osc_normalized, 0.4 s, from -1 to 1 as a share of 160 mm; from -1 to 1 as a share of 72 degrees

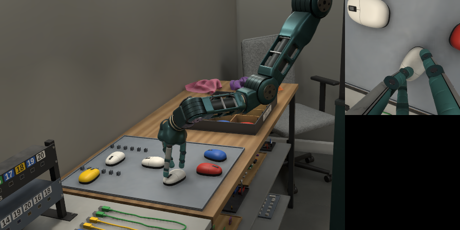R 340 474 65, 23 1 -97, -97 -3 -23, 52, tips 0 14 150, 39 23 164, -38 22 164. Base. Camera -640 1422 701, 67 -67 -32, -72 -69 -7

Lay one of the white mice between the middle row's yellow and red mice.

[-0.186, 0.000, -0.012, -0.004, 0.239, -0.023, 0.46, 0.000, -0.052, 0.022, 0.000, 0.000, 0.000, 0.000, 0.000, 0.000, 0.000, 0.000, 0.000]
